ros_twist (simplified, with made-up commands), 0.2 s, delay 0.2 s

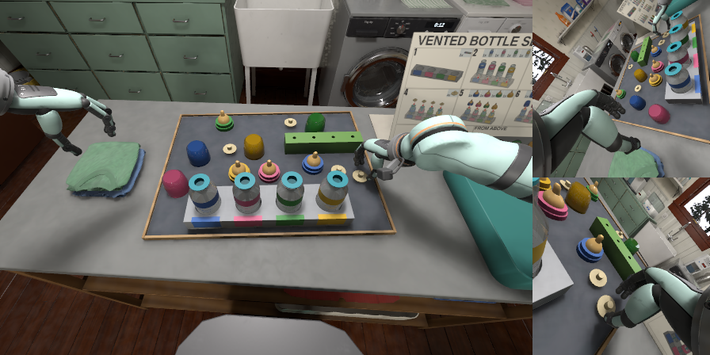R 516 -211 47, 0 0 -100, 94 34 0, 35, tips 12 15 105, 18 62 106, 3 62 105. L 420 325 214, 0 0 -100, -82 58 0, 46, tips 12 -10 105, 18 -68 105, 3 -69 105. Base. Head 3 45. Camera 152 5 493, 59 4 -81, 6 -100 -1

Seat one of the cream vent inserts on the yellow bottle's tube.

right_twist: {linear: {x: 0.001, y: 0.001, z: -0.015}, angular: {x: 0.00, y: 0.00, z: 0.00}}
right_gripper: {position: 0.019}
right_thumb: {thumb_x: 0.005, thumb_y: 0.027, thumb_z: -0.005}
right_index: {index_x: 0.000, index_y: -0.014, index_z: -0.005}
right_middle: {middle_x: 0.000, middle_y: -0.009, middle_z: 0.000}
left_twist: {linear: {x: 0.000, y: 0.000, z: 0.000}, angular: {x: 0.00, y: 0.00, z: 0.00}}
left_gripper: {position: 0.046}
left_thumb: {thumb_x: 0.000, thumb_y: 0.000, thumb_z: 0.000}
left_index: {index_x: 0.000, index_y: 0.000, index_z: 0.000}
left_middle: {middle_x: 0.000, middle_y: 0.000, middle_z: 0.000}
cmd_vel: {linear: {x: 0.000, y: 0.000}, angular: {z: 0.00}}
head: {pan: 0.00, tilt: 0.00}
